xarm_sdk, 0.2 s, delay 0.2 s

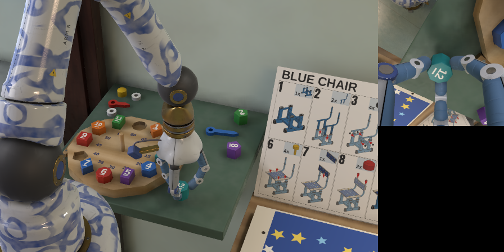R 342 -150 45, 1 0 -100, 100 7 1, 29, tips 0 -24 146, 19 11 147, -20 11 146. Base. Camera -544 -453 935, 75 24 -62, 30 -95 0
arm.set_servo_cartesian([341.7, -149.7, 45.4, 179.5, 0.3, 94.2])
arm.set_gripper_position(176)
arm.move_thumb(0.0, -23.5, 146.2)
arm.move_index(19.1, 10.6, 146.6)
arm.move_middle(-19.8, 11.1, 146.1)
base.move(0.0, 0.0, 0.0)

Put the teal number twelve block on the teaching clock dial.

arm.set_servo_cartesian([407.9, -92.0, 82.9, 179.7, 0.2, 92.7])
arm.set_gripper_position(86)
arm.move_thumb(0.0, -19.7, 144.5)
arm.move_index(13.4, 7.9, 144.2)
arm.move_middle(-14.9, 8.3, 143.9)
base.move(-0.2, 0.0, 0.0)
